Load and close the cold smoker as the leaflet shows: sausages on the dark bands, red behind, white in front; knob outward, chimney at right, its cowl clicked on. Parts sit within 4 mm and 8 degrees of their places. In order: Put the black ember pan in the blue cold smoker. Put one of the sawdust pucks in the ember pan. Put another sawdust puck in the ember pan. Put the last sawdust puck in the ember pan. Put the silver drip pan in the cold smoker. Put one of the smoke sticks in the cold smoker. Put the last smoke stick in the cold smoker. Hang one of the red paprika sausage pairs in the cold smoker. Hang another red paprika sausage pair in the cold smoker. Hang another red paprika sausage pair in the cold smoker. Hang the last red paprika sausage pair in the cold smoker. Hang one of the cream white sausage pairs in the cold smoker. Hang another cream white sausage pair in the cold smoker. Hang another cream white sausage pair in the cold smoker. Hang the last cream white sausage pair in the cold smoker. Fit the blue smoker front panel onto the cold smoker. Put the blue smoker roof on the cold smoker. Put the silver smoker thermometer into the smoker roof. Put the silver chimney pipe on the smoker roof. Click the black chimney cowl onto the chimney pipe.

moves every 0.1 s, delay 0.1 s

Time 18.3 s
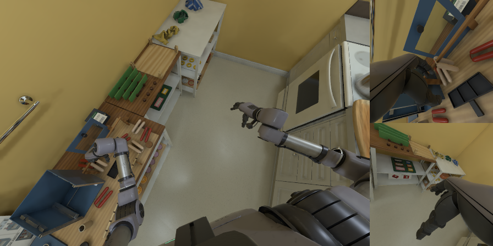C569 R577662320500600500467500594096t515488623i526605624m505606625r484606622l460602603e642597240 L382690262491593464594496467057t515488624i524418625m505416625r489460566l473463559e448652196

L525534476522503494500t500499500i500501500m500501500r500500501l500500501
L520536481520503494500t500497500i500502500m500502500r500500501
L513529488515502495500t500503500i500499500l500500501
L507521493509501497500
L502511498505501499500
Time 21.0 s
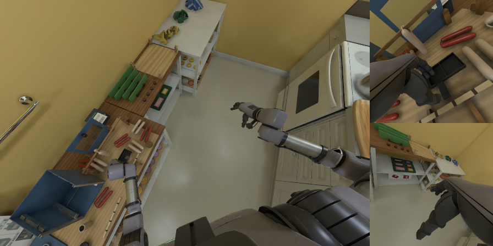C569 R577662320500600500467500594096t515488623i526605624m505606625r484606622l460602603e642597239 L394722259514599494591484461053t515487624i524419625m505419625r489460566l473463560e449653185

L492511507499500497500
L489508504
L487503505
L486501506
L488501505m500497501
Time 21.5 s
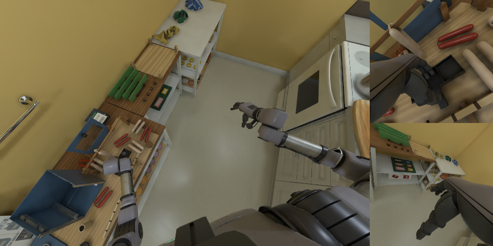C569 R577662320500600500467500594096t515488623i526605624m505606625r484606622l460602603e642597239 L389725263519598492590480462052t515487624i524419625m505422625r489460566l473463560e443652190

L493501503m500496501
L499501500m500495501
L509500496499500499500
L517500492m500495501
L520500491500500498500
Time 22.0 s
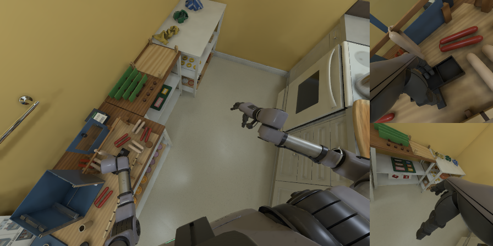C569 R576662320500600500467500594096t515488623i526605624m505606625r484606622l460602603e642597240 L389725263519598491590479462054t515487624i524419625m505418626r489460566l473463560e444652189

L517500493m500501500
L509500496m500502499
hold
L500500499499500500500m500501500
L500500500
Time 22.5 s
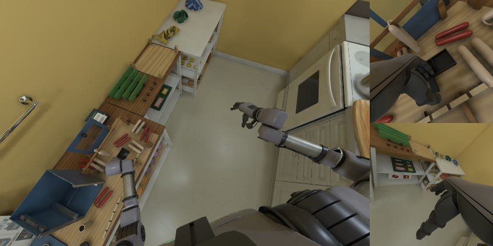C569 R576662320500600500467500594096t515488623i526605624m505606625r484606622l460602603e642597240 L395725261521597491590478462054t515487624i524419625m505418625r489460566l473463560e447653187

hold
hold
Lm500501500
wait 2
L501501499501501502500
L501501499502501504500
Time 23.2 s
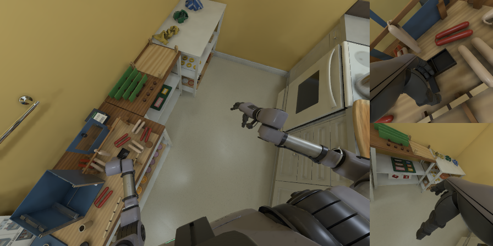C569 R576662320500600500467500594096t515488623i526605624m505606625r484606622l460602603e642597240 L395725261519598491590479461053t515487624i524419625m505419626r489460566l473463560e448653187

L501502499503502505500
L500502499503502505500
L500502498502502505500
L500502498502501505500
L500502499503501505500
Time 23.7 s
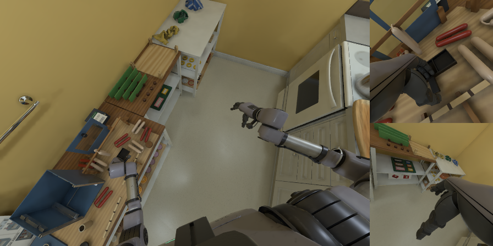C569 R577662320500600500467500594096t515488623i526605624m505606625r484606622l460602603e642597240 L395726260510599495590489458053t515487624i524419625m505419626r489460566l473463560e451653184

L500502499503502505500
L500502499502502505500
L500502499502501505500
L501501499502501504500
L501501499502501503500
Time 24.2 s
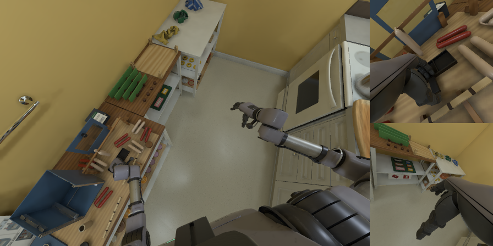C569 R577662320500600500467500594096t515488623i526605624m505606625r484606622l460602603e642597240 L395727260501600499589498455053t515487624i524419625m505419625r489460566l473463560e453653181

L500501500501501502500
hold
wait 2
Lt500497500i500503500m500504500
Lt500495500i500505500m500505500
Lt500495500m500505500
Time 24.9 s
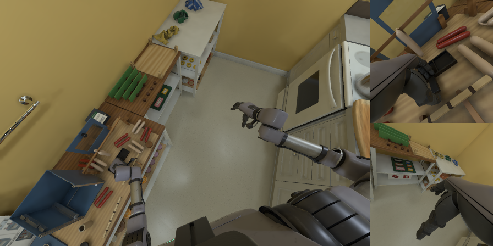C569 R577662320500600500467500594096t515488623i526605624m505606625r484606622l460602603e642597240 L394727260500600500589500455050t515486624i523421625m505422625r489460566l473463560e454653181

Lt500496500i500505500m500500499
Lt500501500i500505500m500499500
Lt500496500i500502500m500503500r500500499l500500499
Lt501487498i500506499m500508499r500500497l500500498
Lt502478495i499509498m500511497l500500497
Lt502478495i499510498r500500497
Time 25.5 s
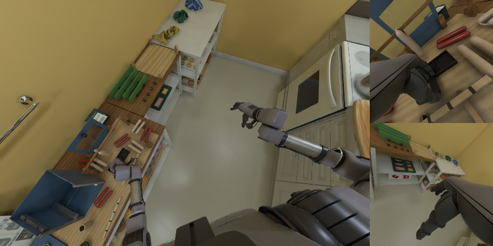C569 R577662320500600500467500594096t515488623i526605624m505606625r484606622l460602603e642597239 L394727260500600500589500455043t515482624i523425625m505425625r489460564l473463558e454653181

Lt502478495i499512498m500512497r500500497l500500498
L500496500r500500497l500500498
L500490500r500500497l500500498
L500480499r500499497l500500498
L500470497
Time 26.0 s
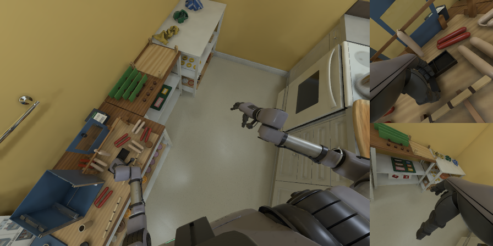C569 R577662320500600500467500594096t515488623i526605624m505606625r484606622l460602603e642597240 L395724259500600500589500455042t515481624i523425625m505425625r489460560l473463555e454653179

L503467487500500499500r500499497l500499498
L509475470499499498500
L509485453498498496500
L504494442498498495500r500499499l500499498
L493498440498498495500
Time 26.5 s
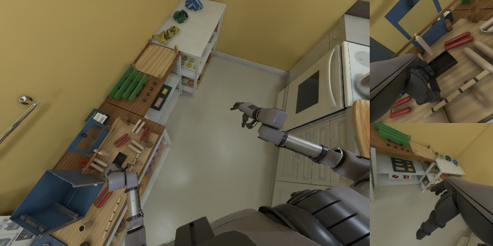C569 R577662320500600500467500594096t515488623i526605624m505606625r484606622l460602603e642597240 L398712244504600498590495456042t515481624i523425625m505425626r488458556l473462553e454649159

L485500440497498495500
L477500442497498495500
L471500444498498495500
L468499448498498496500
L468499452497499496500
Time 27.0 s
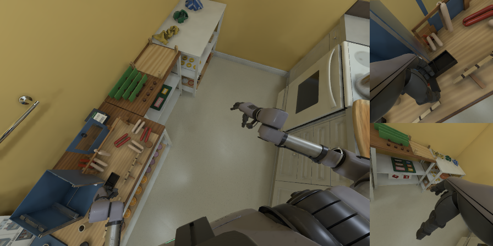C569 R577662320500600500467500594096t515488623i526605624m505606625r484606622l460602603e642597240 L389712216513599495590486459042t515481624i523425625m505425626r488458556l472461551e435633137

L472499459498499496500
L479499471499499498500
L488500483499499499500
L495500493
hold
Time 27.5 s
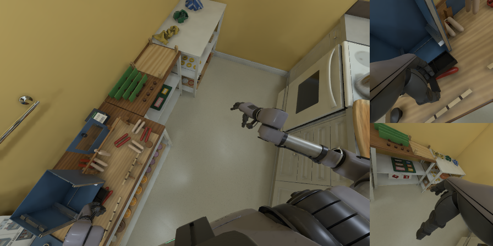C569 R577662320500600500467500594096t515488623i526605624m505606625r484606622l460602603e642597240 L377712197520598492590479462042t515481624i523425625m505425626r488458556l472461551e414613128

hold
L500499501
hold
hold
hold
L491504504500501501500
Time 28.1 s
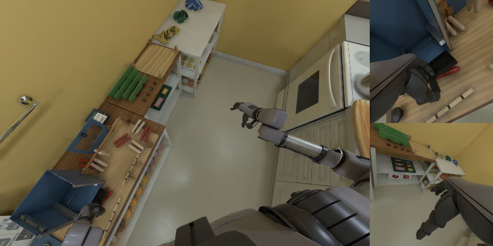C569 R577662320500600500467500594096t515488623i526605624m505606625r484606622l460602603e642597240 L377712196519598492590479462042t515481624i523425625m505425626r488458556l472461551e414613128

L481508508
L477509510501501501500
L477509510501501502500
L478508509
L478505510
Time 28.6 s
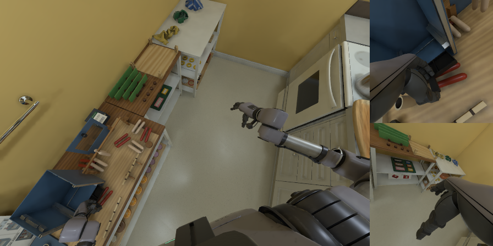C569 R577662320500600500467500594096t515488623i526605624m505606625r484606622l460602603e642597239 L367717201518598492590480460042t515481624i523425625m505425626r488458556l472461551e414620135

L478503509
L479502508
L480502508
L480501509
L482502508501500504500
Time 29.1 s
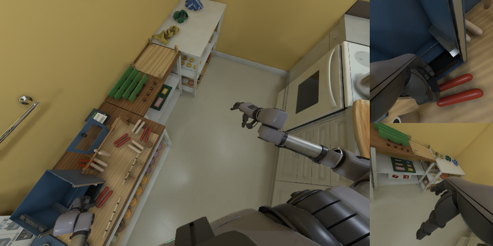C569 R577662320500600500467500594096t515488623i526605624m505606625r484606622l460602603e642597240 L356719205518598492590481460042t515481624i523425625m505425626r488458556l472461551e410625143

L484503506502500506500
L487505505503500507500
L489504505504500508500
L490505504504500508500
L490505504503500508500
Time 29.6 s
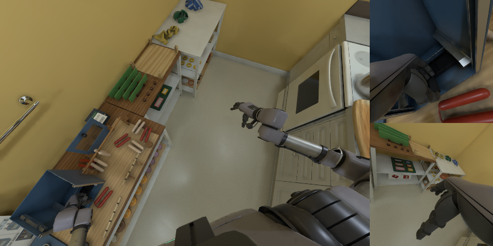C569 R577662320500600500467500594096t515488623i526605624m505606625r484606622l460602603e642597239 L348721209507600497591492459042t515481624i523425625m505425626r488458556l472461551e413630147

L491506504503500507500
L493506504502500506500
L496504502
hold
hold
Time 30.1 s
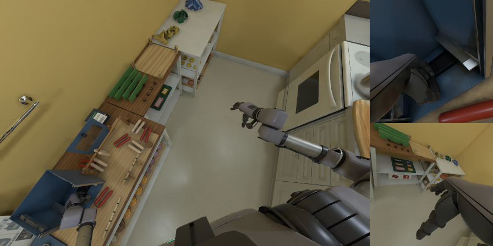C569 R577662320500600500467500594096t515488623i526605624m505606625r484606622l460602603e642597240 L344724211498600500591502459042t515481624i523425625m505425626r488458556l472461551e416633151

hold
Lt501483497i499508499m500509498l500499500
Lt500494499i500503499m500503499
Lt500501500i500499500m500499500l500501500
Ll500501500
L500500500i500499500m500499500
Lt500501500i500499500
Lt500502500i500497500m500497500
Lt500505500i500496500m500495500r500501503l500501502
Lt500504500r500502506l500501505
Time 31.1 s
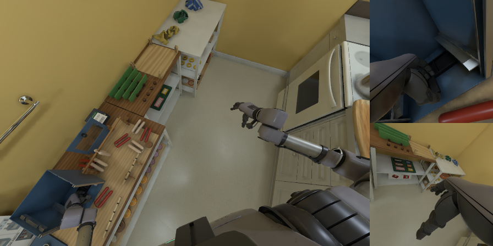C569 R577662320500600500467500594096t515488623i526605624m505606625r484606622l460602603e642597239 L344724211498600500591502459048t515485624i523422625m505422626r488458556l473461551e416633151

Lt500502500r500502506l500500506
L500498500r500501506l500501505
L500489500r500500504l500500503
L501479498r500500503l500500502
L511474494m500501500
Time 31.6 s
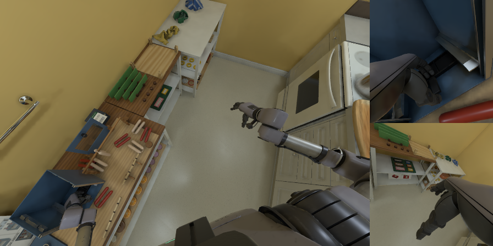C569 R577662320500600500467500594096t515488623i526605624m505606625r484606622l460602603e642597240 L344722211498600500591502459055t515488624i524419625m505418626r489460564l473462558e415632149

L524476489
L537481485
L543484482
L544487481
L542488483
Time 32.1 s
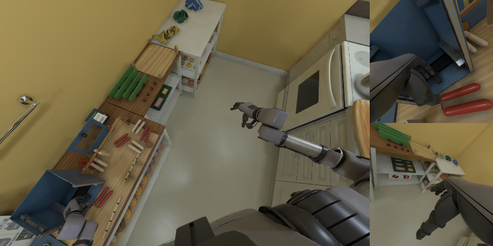C569 R577662320500600500467500594096t515488623i526605624m505606625r484606622l460602603e642597240 L360710203497600500591502459054t515488624i524419625m505419626r489460566l473462559e414616130

L531491487
L521494491
L511497495
hold
hold
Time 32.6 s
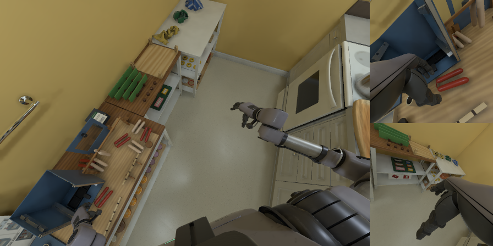C569 R577662320500600500467500594096t515488623i526605624m505606625r484606622l460602603e642597240 L373706198498600500591502459054t515488624i524419625m505419626r489460566l473462559e416611125

hold
Li500499500m500500499
Lt500505501i501493501m500511495
Lt500514501i501484501m500527481
Lt500520499i502483500m500533463
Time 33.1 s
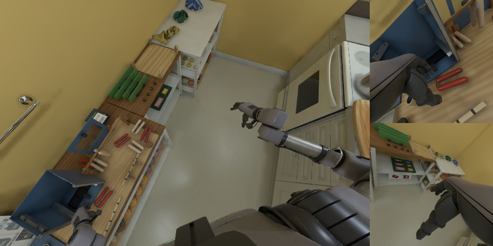C569 R577662320500600500467500594096t515488623i526605624m505606625r484606622l460602603e642597240 L373706198498600500591502459058t515495625i524410627m505434618r489460566l473462559e416611125

Lt500518498i501485498m500523461
hold
Lm500503490
Lm500501494
Lm500500495
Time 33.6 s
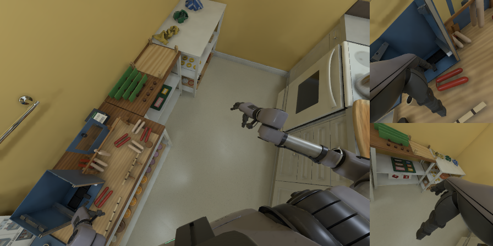C569 R577662320500600500467500594096t515488623i526605624m505606625r484606622l460602603e642597239 L373706198498600500591502459071t515512623i526395625m505457577r489460566l473462559e416611125

L502500503499501500500t500492501i499503501
L505500508497502500500t500489501i499507501
L509500515495504500500t500488501i499509501
L512501519492506500500t500494500i499509500
L515501523490508500500t500494500i499509499
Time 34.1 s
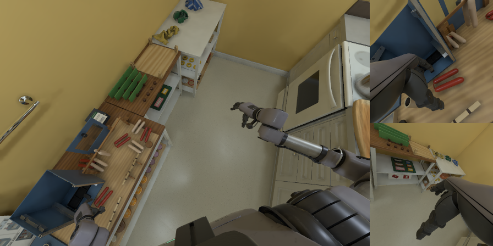C569 R577662320500600500467500594096t515488623i526605624m505606625r484606622l460602603e642597240 L375706202498600494589499455055t515500624i525404626m505457574r489460566l473462559e419615126

L517501526489509500500t500493500i500504500
L518500529489510499500t501478499i499517500m500500498r500500498l500500498
L518500530489511497500t500499500i500502500m500499500r500500501l500500501
L518501531488513496500m500500501r500500501
L520501532488515496500l500500501
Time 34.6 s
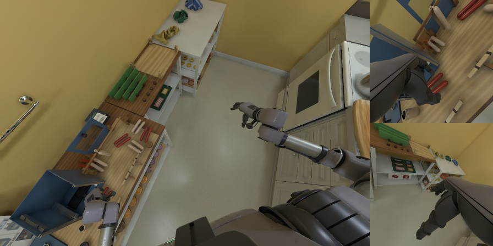C569 R577662320500600500467500594096t515488623i526605624m505606625r484606622l460602603e642597239 L384706216497597475580487441037t515488624i524417626m505456574r489460566l473462559e432633138

L522501534489517494500
L523501536489519492500
L522501536491521492500
L522501536493523491500
L521500533494523491500
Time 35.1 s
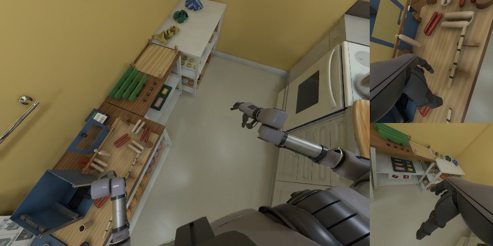C569 R577662320500600500467500594096t515488623i526605624m505606625r484606622l460602603e642597239 L398707236496590458548464420045t515495624i524413626m505457575r489460566l473462559e445649164

L520500532495523491500
L520500530498524491500
L520500529500524491500
L519500527502524491500
L519500527503524492500
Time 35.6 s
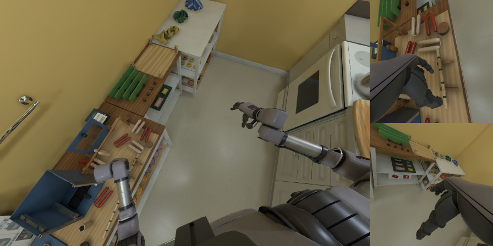C569 R577662320500600500467500594096t515488623i526605624m505606625r484606622l460602603e642597239 L408707252491590457504457410045t515495624i524413626m505457575r489460566l473462559e449653181

L518500525504524493500
L517500523506524493500
L516500523507523494500
L516500523508524494500
L516500522509523495500
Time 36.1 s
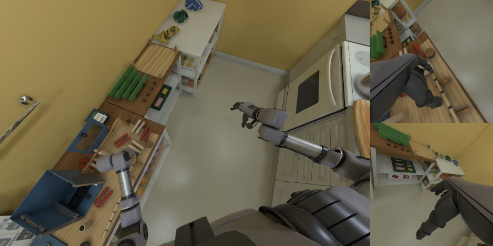C569 R577662320500600500467500594096t515488623i526605624m505606625r484606622l460602603e642597240 L417707266486595472459469414045t515495624i524413626m505457575r489460566l473462559e450653190

L514500520510522496500
L514500520511522496500
L514500520512523496500
L514500519512522497500
L513501518513521497500
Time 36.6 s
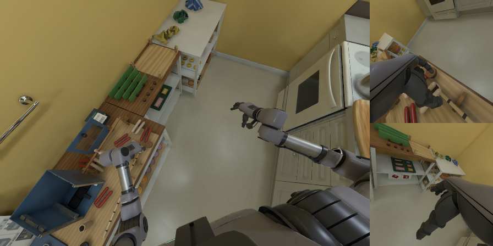C569 R577662320500600500467500594096t515488623i526605624m505606625r484606622l460602603e642597239 L424707276485599496428486432045t515495624i524413626m505457575r489460566l473462559e449653194

L514501519514521498500
L512500517515520499500
L512500516515519498500
L510501516514519498500
L509501514512515499500
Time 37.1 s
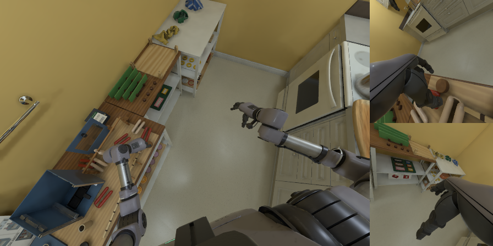C569 R577662320500600500467500594096t515488623i526605624m505606625r484606622l460602603e642597240 L431707287492596526407503463045t515495624i524413626m505457575r489460566l473462559e448652197

L507501510509511499500
L504500505505507499500
L501499502502503500500
hold
hold
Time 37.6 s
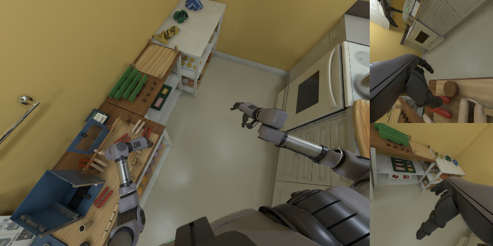C569 R577662320500600500467500594096t515488623i526605624m505606625r484606622l460602603e642597239 L434707291498593538403507477045t515495624i524413626m505457575r489460566l473462559e446652200

hold
hold
L500501500
hold
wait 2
L500511502
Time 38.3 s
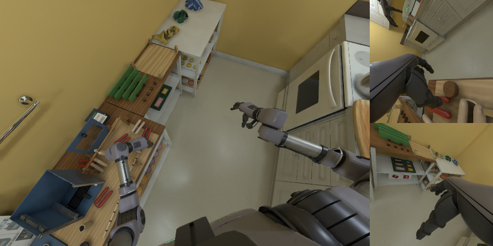C569 R577662320500600500467500594096t515488623i526605624m505606625r484606622l460602603e642597240 L434708291498593537403507477045t515495624i524413626m505457575r489460566l473462559e446652200

L499523505
L499530506
L499529506501500500500t500497500i500502500
L500526504t500494500i499505500
L500520503i499505500
